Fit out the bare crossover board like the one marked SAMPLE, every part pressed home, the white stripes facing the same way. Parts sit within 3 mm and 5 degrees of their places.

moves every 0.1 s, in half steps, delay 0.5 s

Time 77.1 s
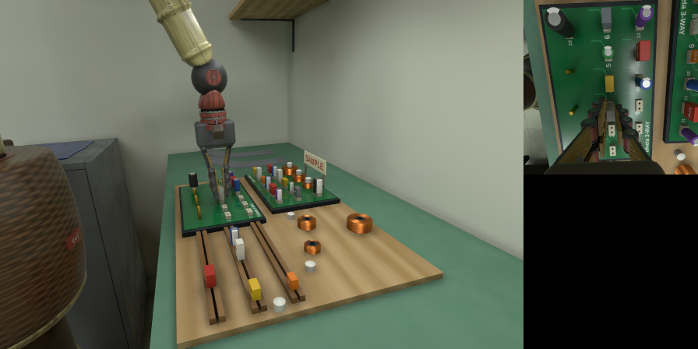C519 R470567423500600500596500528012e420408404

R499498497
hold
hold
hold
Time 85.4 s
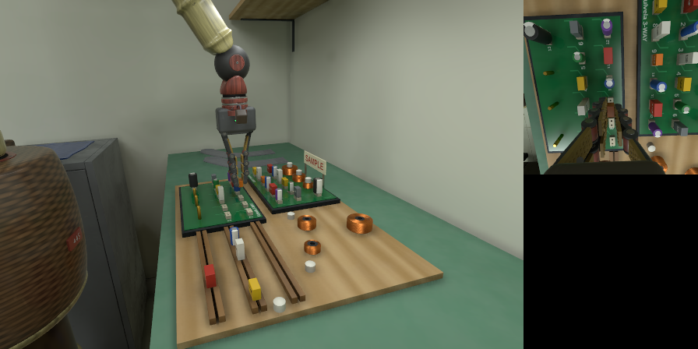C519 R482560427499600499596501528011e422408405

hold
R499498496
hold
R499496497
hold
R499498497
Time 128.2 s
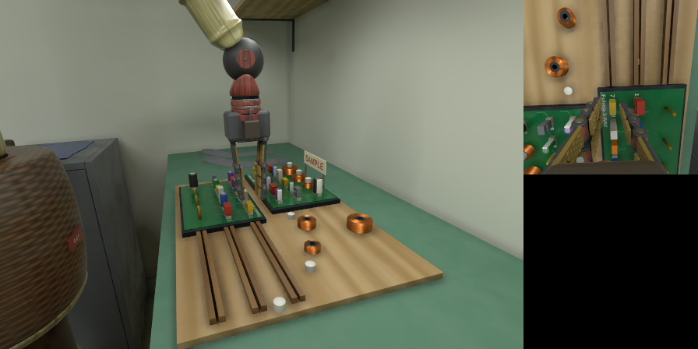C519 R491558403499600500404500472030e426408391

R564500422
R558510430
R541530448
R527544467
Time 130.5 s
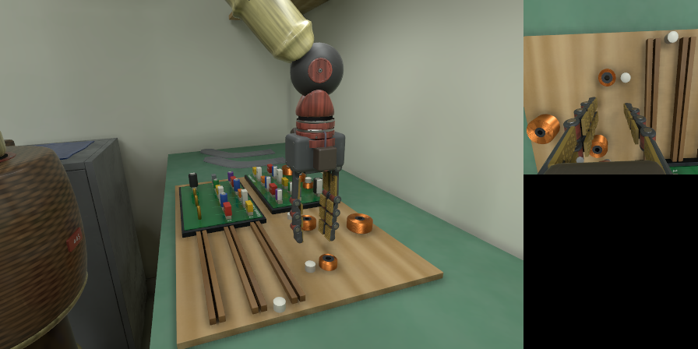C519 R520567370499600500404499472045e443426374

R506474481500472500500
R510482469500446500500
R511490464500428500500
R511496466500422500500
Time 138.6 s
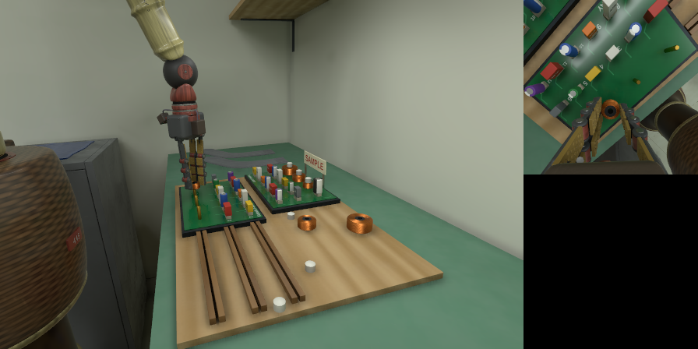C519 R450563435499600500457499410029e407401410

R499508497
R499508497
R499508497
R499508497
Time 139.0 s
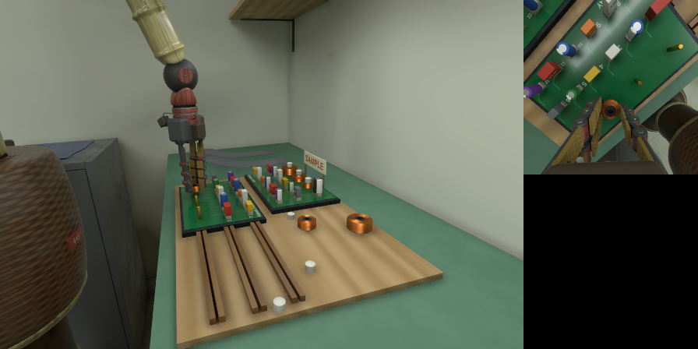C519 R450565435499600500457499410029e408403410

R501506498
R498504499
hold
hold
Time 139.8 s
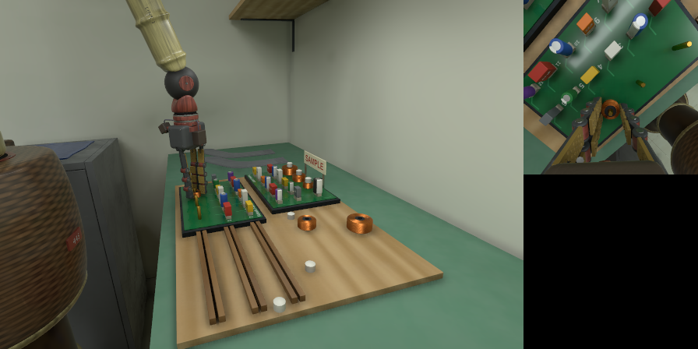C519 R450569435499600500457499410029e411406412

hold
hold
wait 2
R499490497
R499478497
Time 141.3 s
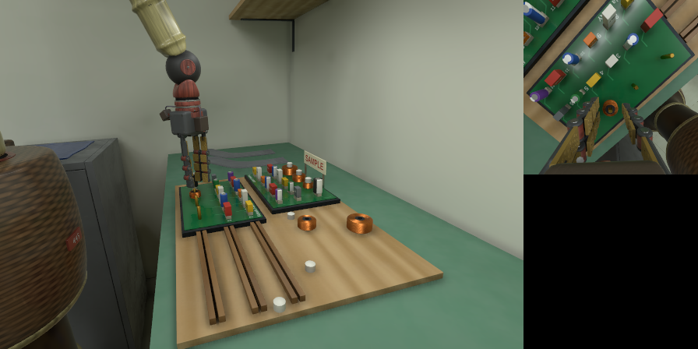C519 R454559433499600500455500411036e407400408

R600496448499534497500
R598498447501532498500
R600498448501532498500
R595506450501532498500
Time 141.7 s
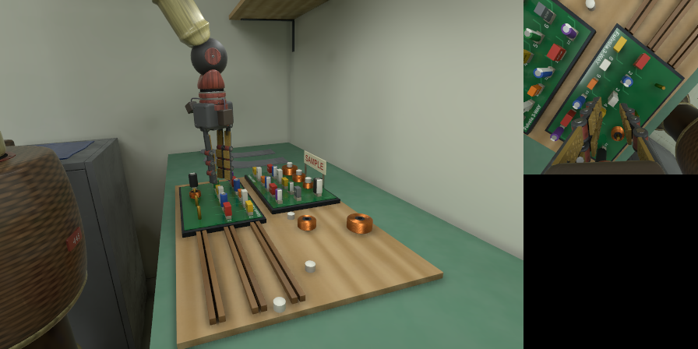C519 R472556424499600500440499420031e413401402

R590514455499528497500
R573528462499522497500
R556538469499514497500
R533542481
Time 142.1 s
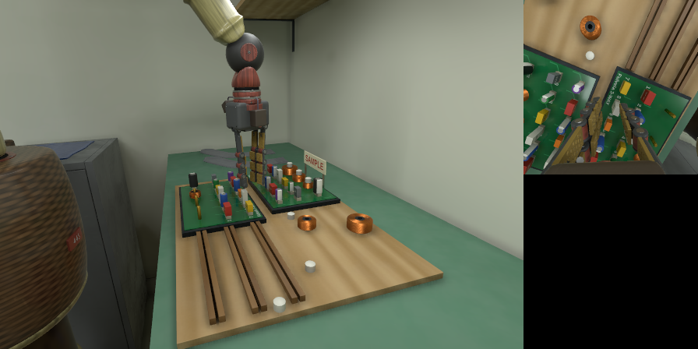C519 R493556414498600501423499436031e424407397

R516536490499502497500
R503522497
hold
hold
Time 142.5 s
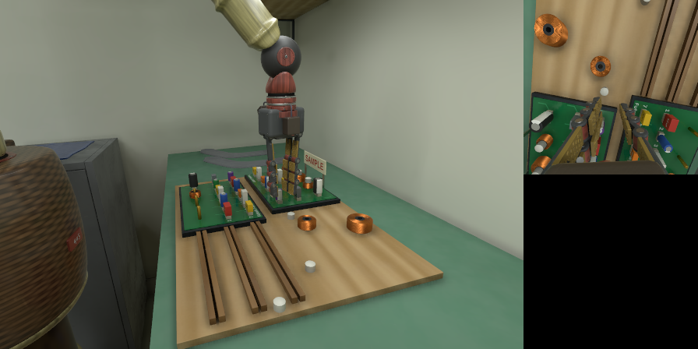C519 R510560406499600500413499451031e435416393

hold
R499498497
hold
hold
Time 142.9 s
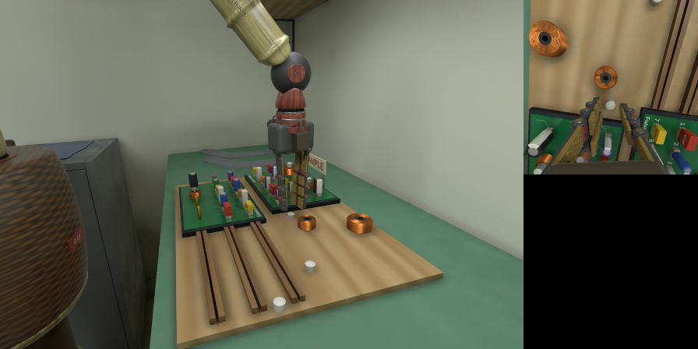C519 R514567404499600500412499452031e440423392

R498508499
R500518500
R499526497
R501524498502500501470
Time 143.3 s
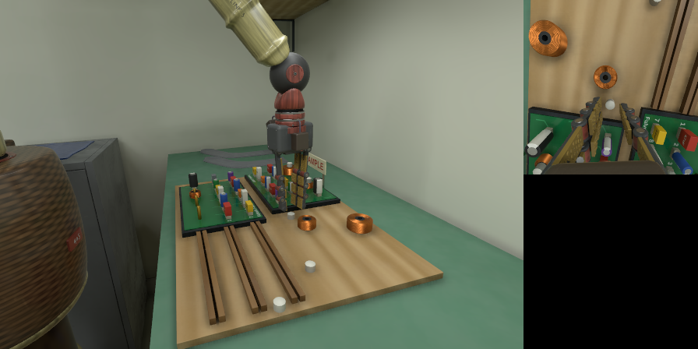C519 R513567404499600500412499452031e440423392

R499516497
R498506499
R496500499
hold
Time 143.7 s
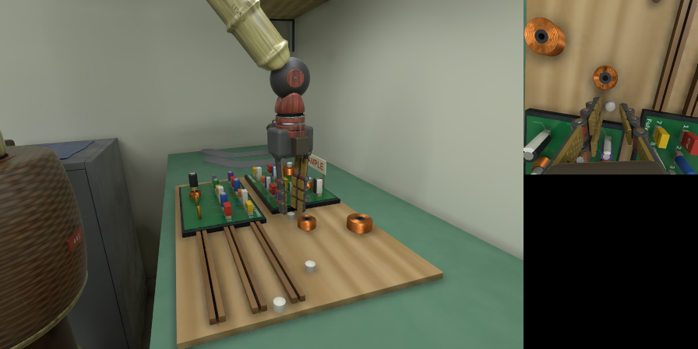C519 R514570404499600500412499452031e441424392

hold
R499496497
hold
hold
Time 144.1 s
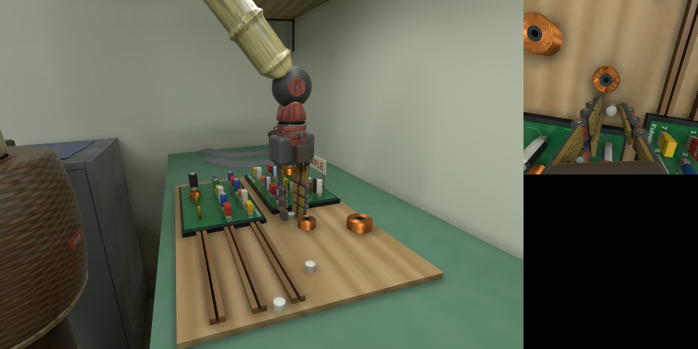C519 R514573404499600501412499452030e443427392

hold
R498492499
R499482497
R498466499
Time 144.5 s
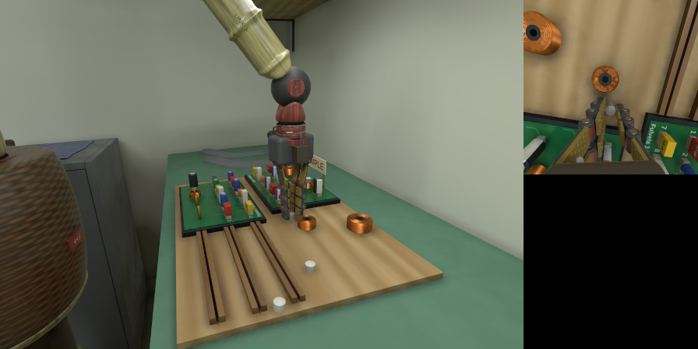C519 R514573404499600500412499452016e443427392

R494448500
R486436504
R471438512
R454448519
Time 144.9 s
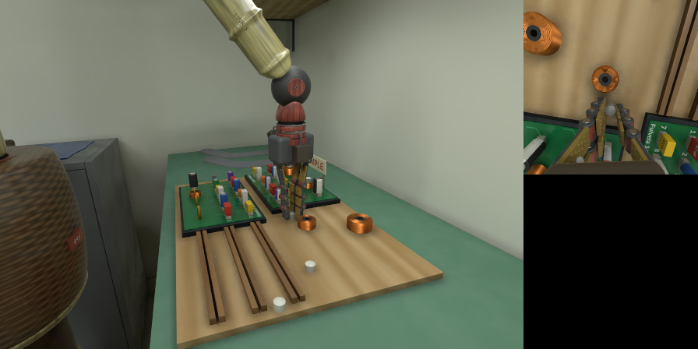C519 R514573404499600501412499452016e443427392

R436462530
R423472539
R411482543
R404490545
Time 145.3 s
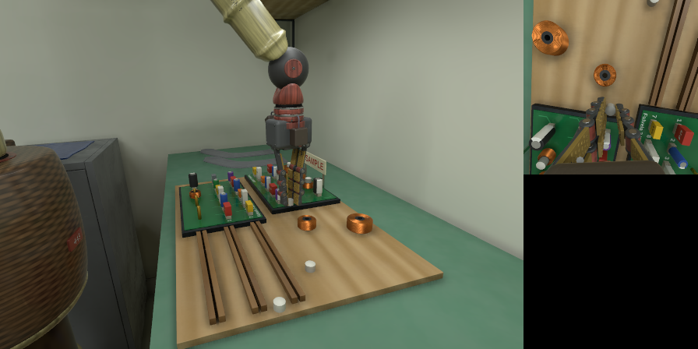C519 R512563405500600501412500452015e439421392

R400496546
R400496546
R400496546
R402496547
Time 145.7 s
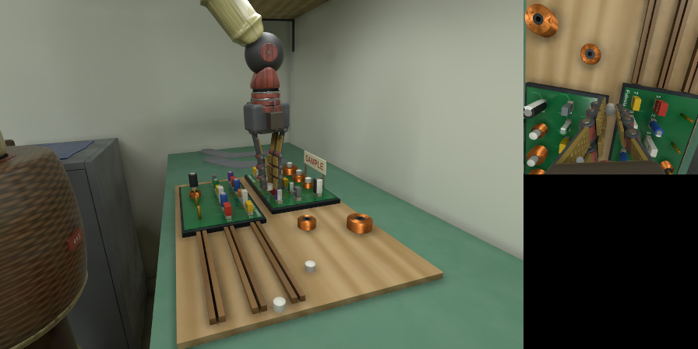C519 R499556411500600500412500452015e430411395

R402500547
R402502545
R410508541
R423510537
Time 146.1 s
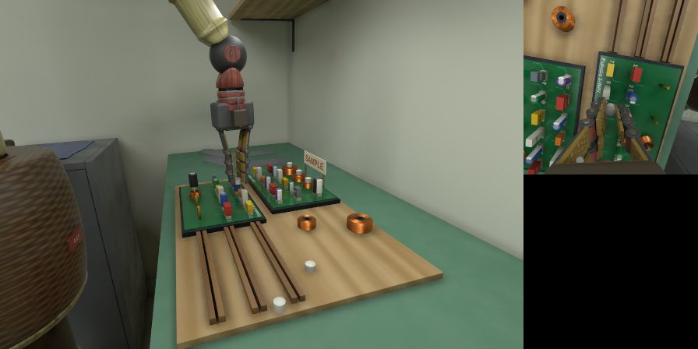C519 R479556421500600500412500452015e419404399

R447516523
R471516512
R489512503
R496506499500500500500
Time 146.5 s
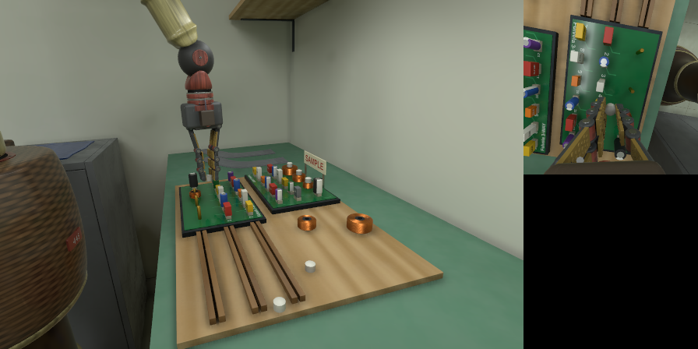C519 R459556430500600500412500452015e409400404

R499502497
hold
hold
hold
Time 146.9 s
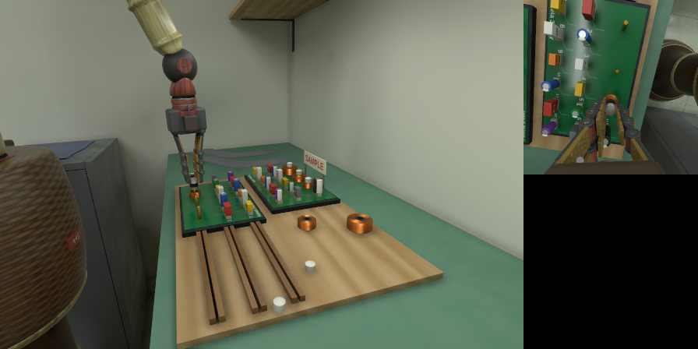C519 R450560435499600500412499452015e405400408

R499502497
R499508497
R498510499
R498508499
R499506497
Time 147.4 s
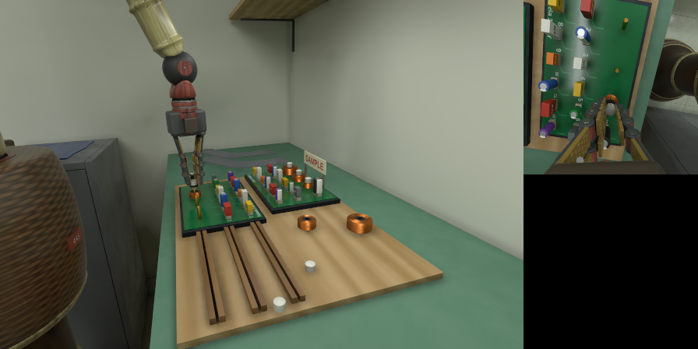C519 R450561435499600500412499452015e406400409

R497506497
R499508497
R499512497
R499512497
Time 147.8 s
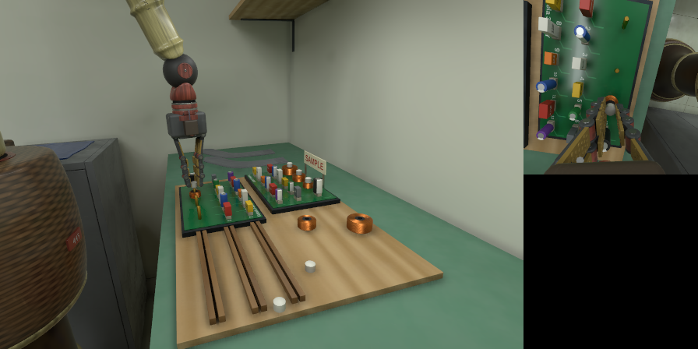C519 R450563435499600500412499452015e407401410

R499512497
R497514497
R497518497
R497520497
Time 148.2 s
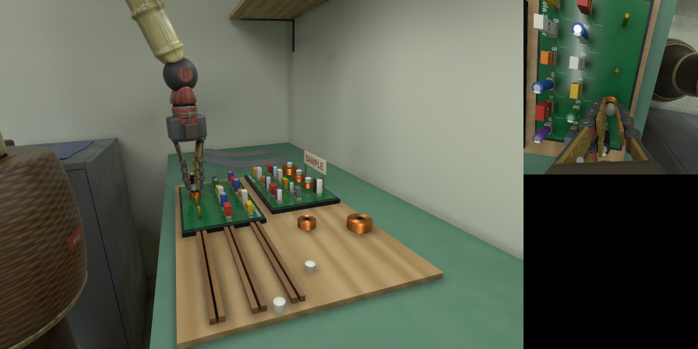C519 R450565435499600500412499452015e408403410

hold
hold
R497508497500500500515
R499500497
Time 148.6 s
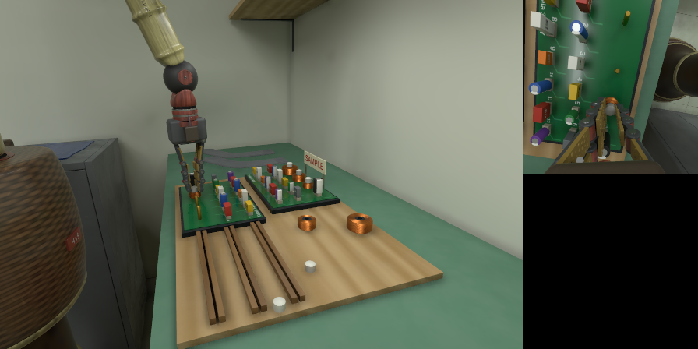C519 R450566435499600500412500452015e409404411

R499498497
hold
hold
hold
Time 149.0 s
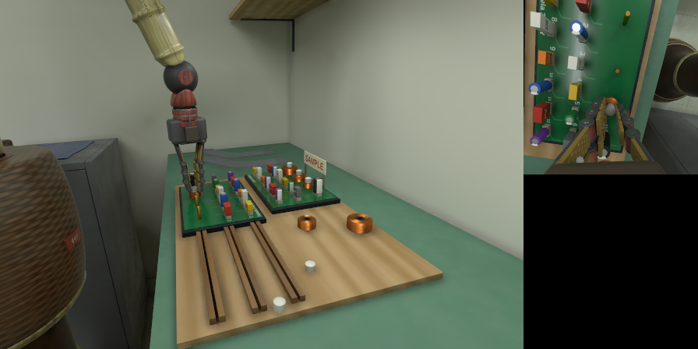C519 R450566435499600500412499452015e409404411

hold
R498494499
R498482499
R501468496500500500525
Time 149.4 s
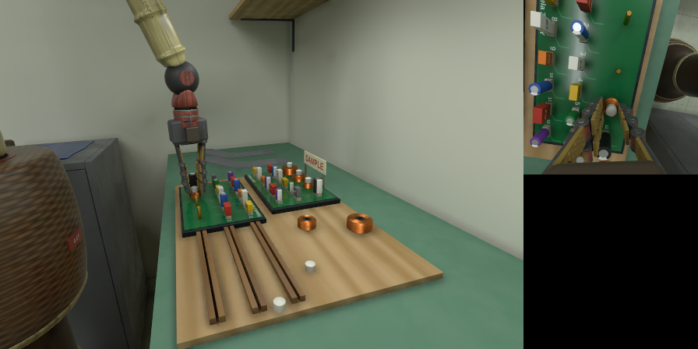C519 R450566435499600499412499452026e409404411

R514456488
R532454479
R560464462
R586478447
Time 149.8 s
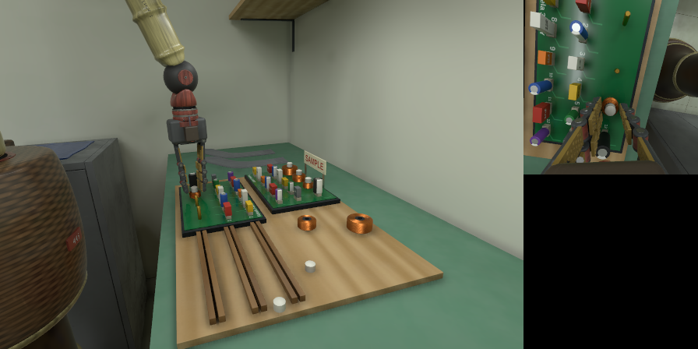C519 R450566435499600500412499452031e409404411

R601490437
R602496436
R602496436
R602496436
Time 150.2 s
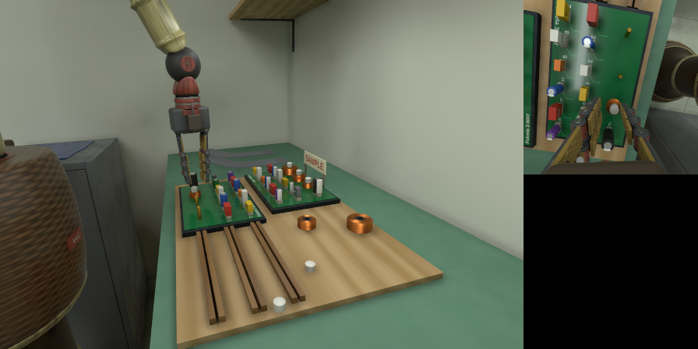C519 R454558432499600500412499452035e406400407

R602496436
R602498436
R602498436
R602498436
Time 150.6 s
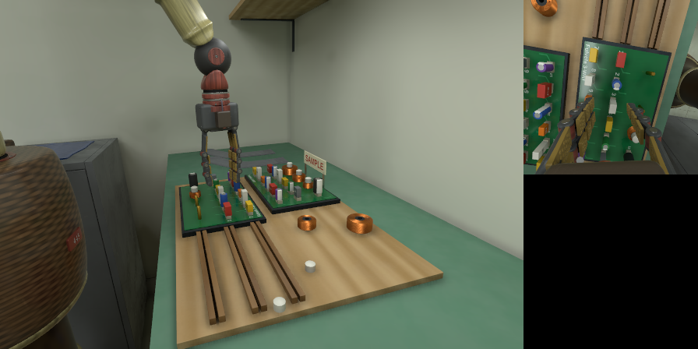C519 R474556421498600500412499452056e415402401

R599502439
R593508443
R576524452
R556536463
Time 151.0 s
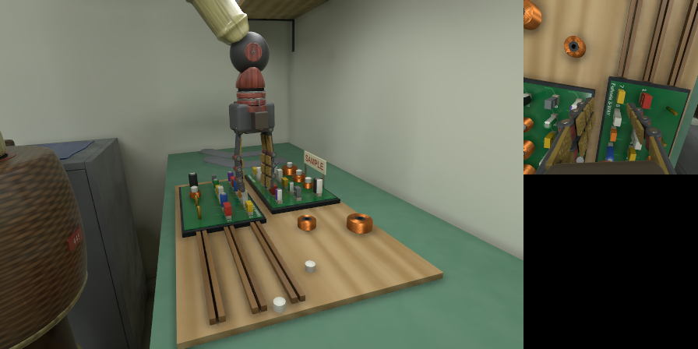C519 R495556408498600500412499452056e425408394

R529540480
R513532492
R501518498
hold
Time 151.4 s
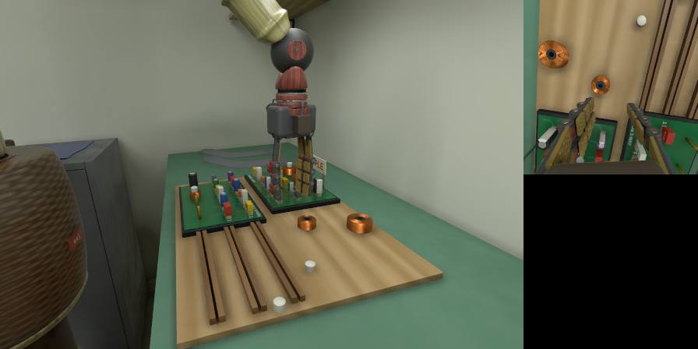C519 R515558397498600500412499452056e436417388

hold
R497496501
hold
hold
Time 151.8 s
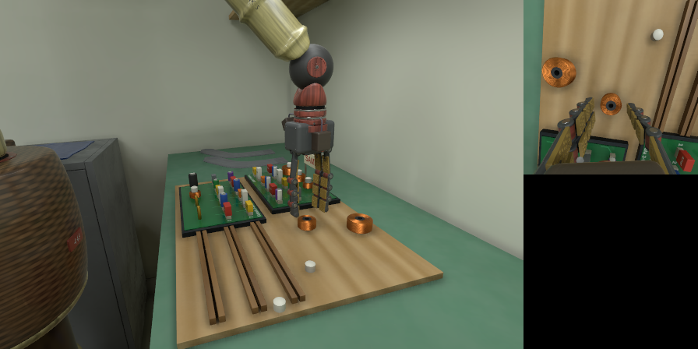C519 R522566393499600500412499452056e443426386

hold
hold
R497496501
hold
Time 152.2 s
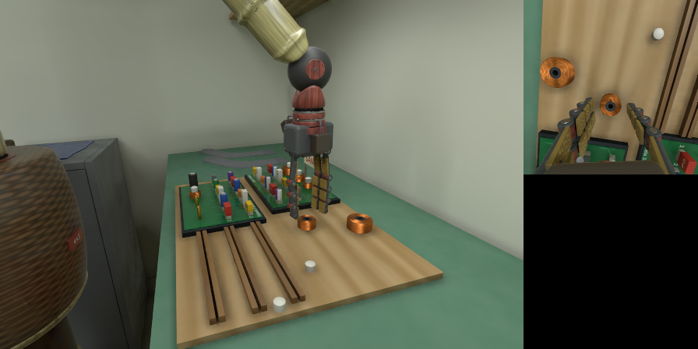C519 R521566393499600500412499452056e443426386

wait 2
R499502497
R499510497
R497520497
R499524497
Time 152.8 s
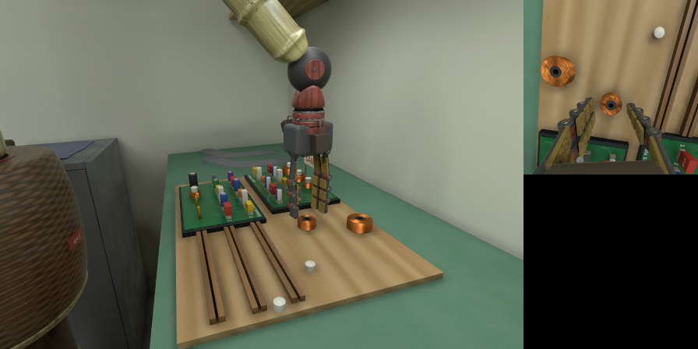C519 R521566393499600500412499452056e443426386

R498522499
R498516499500500500467
R498508499
R498502499
hold
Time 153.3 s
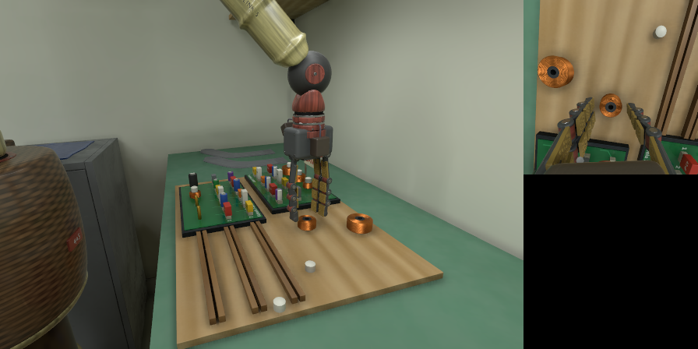C519 R521568393499600500412499452056e444428386

hold
hold
hold
hold
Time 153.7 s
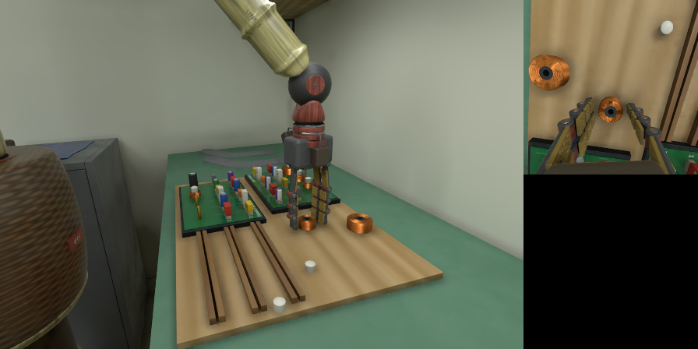C519 R521573393499600500412499452056e446430386

Re513502498
hold
R499492497
R496482499
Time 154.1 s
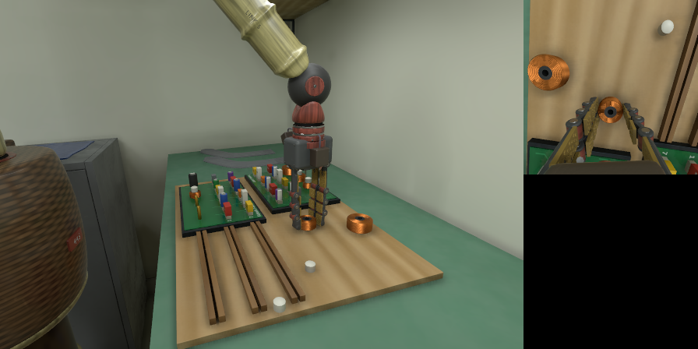C519 R521573393499600500412499452041e446431386

R496466499
R493448502
R486434504
R470436509
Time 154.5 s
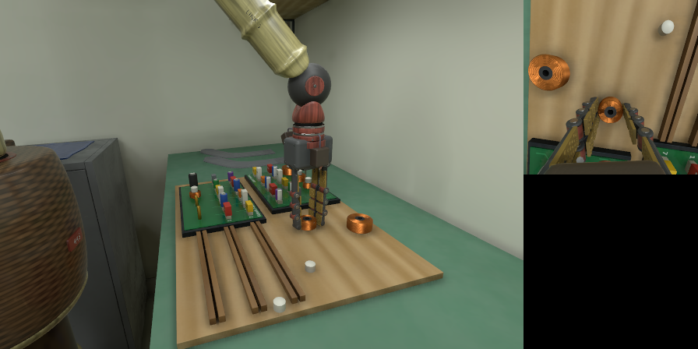C519 R521573393499600500412499452040e446430386

R453446517
R433462527
R418470533
R403484537
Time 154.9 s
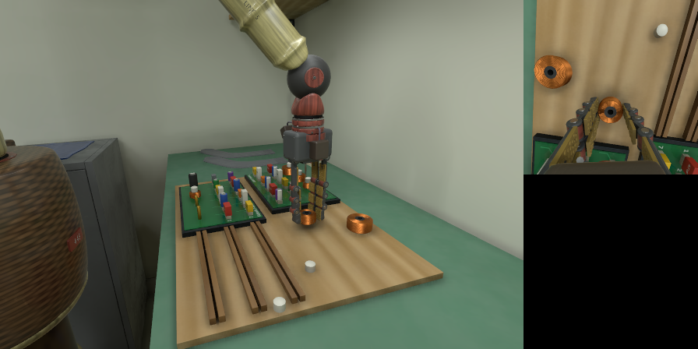C519 R521568393499600500412499452040e444426386

R400490538502500501500
R396496539
R398494539
R398496539
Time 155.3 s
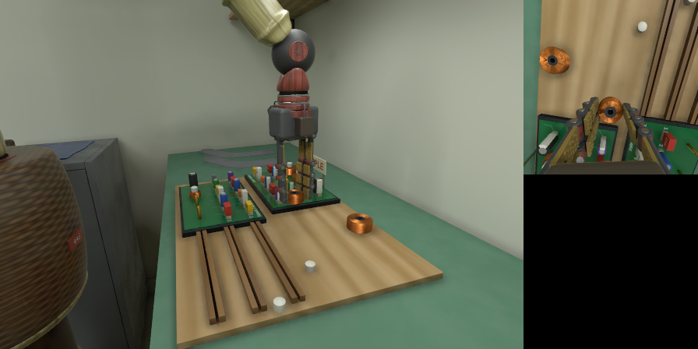C519 R512557396500600500412500452040e436416388

R398496539
R398498539
R398498537
R408502534
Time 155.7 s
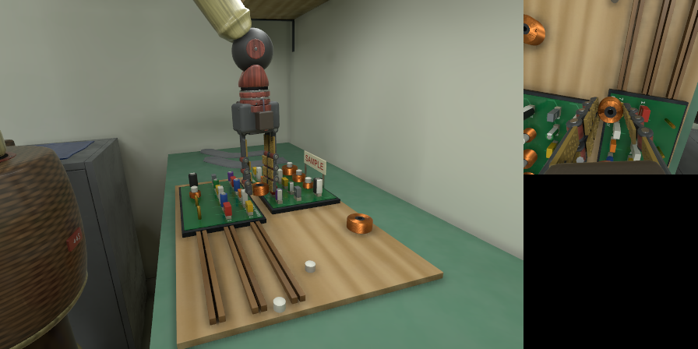C519 R493556404500600500412500452040e425407392

R420506529
R445510521
R467510511
R487508502
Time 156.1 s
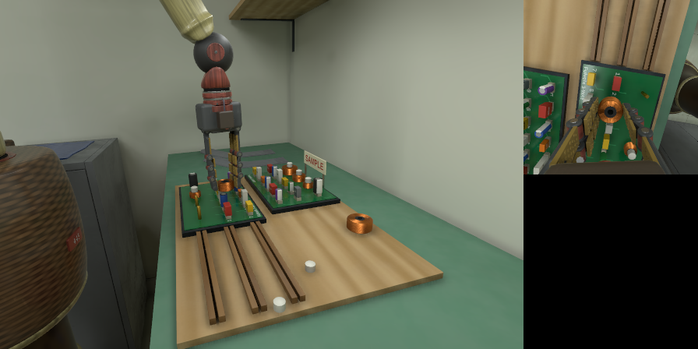C519 R472556412500600500412500452040e414400396

R496506499
hold
hold
hold
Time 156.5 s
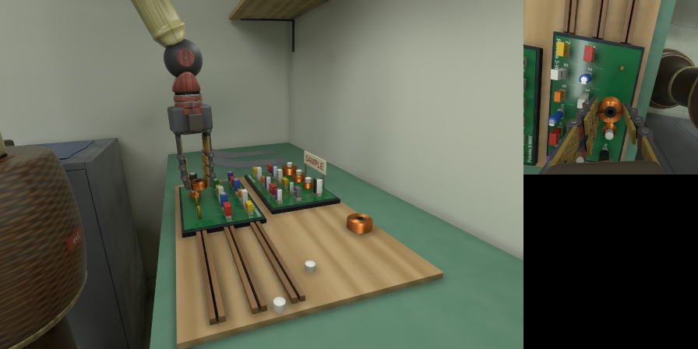C519 R456557419500600500412500452040e407398399

hold
hold
R499496497
hold
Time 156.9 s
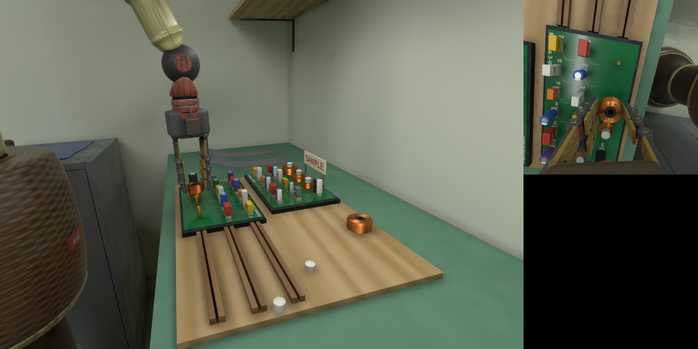C519 R455559419499600500412499452040e408399400

hold
R499496496
hold
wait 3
R496500499
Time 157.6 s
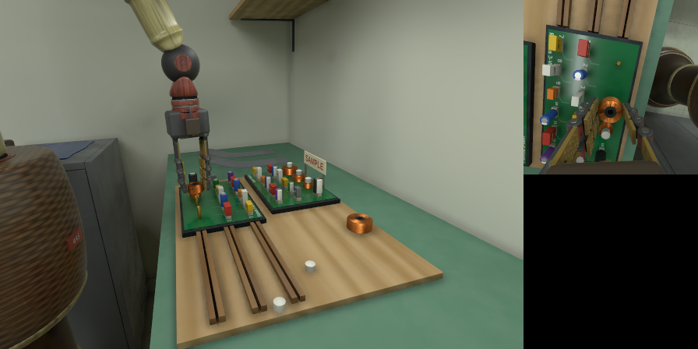C519 R455559419499600500412499452040e408398400

R496504499
R496508499
R499506497
R499506497
R499504497
R497506497
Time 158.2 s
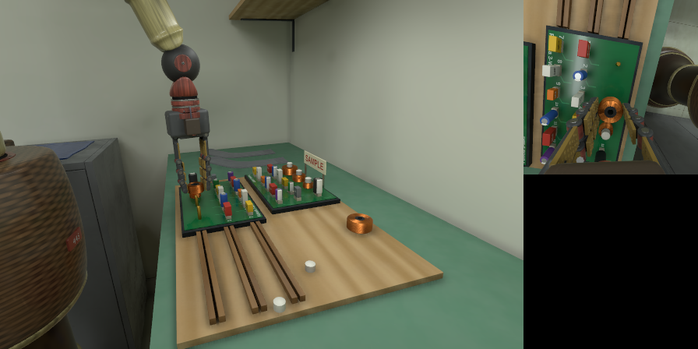C519 R455559419499600500412499452040e408399400

R496506499
R496508499
R499508497
R499508497
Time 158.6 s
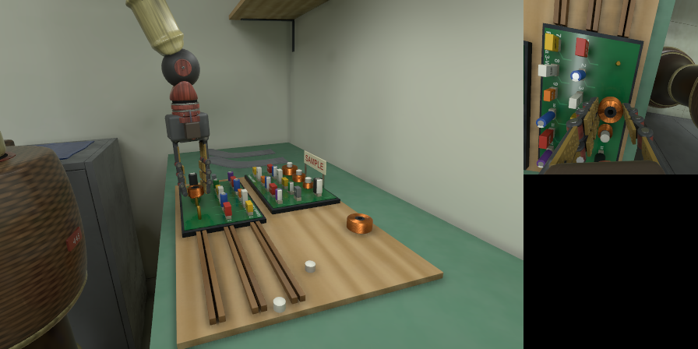C519 R454562419499600500412499452040e409400401

R499508497
R499506497
R499506497
R499506497
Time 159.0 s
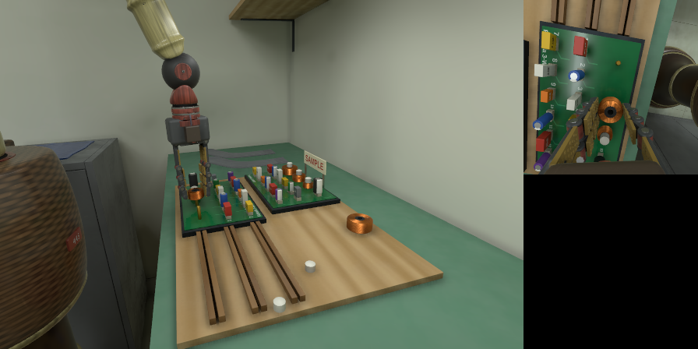C519 R454564419499600500412499452040e410401401

R499508497
R498508499
R498508499
R499504497
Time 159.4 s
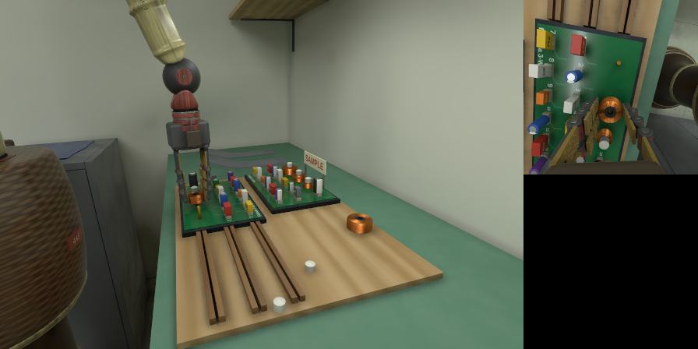C519 R454566419499600500412499452040e412403402

hold
R499496497
hold
hold
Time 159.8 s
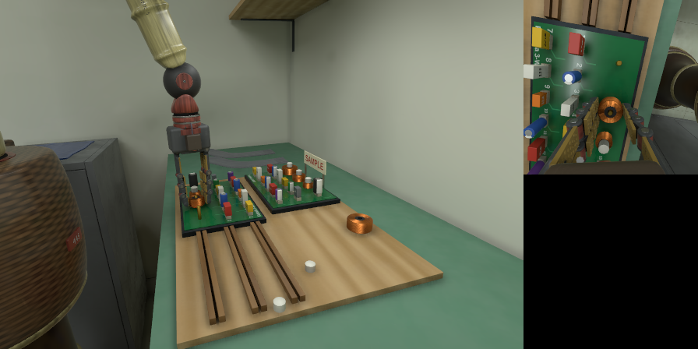C519 R454569419499600500412499452040e414404402

hold
hold
hold
R499496497500500500511
hold
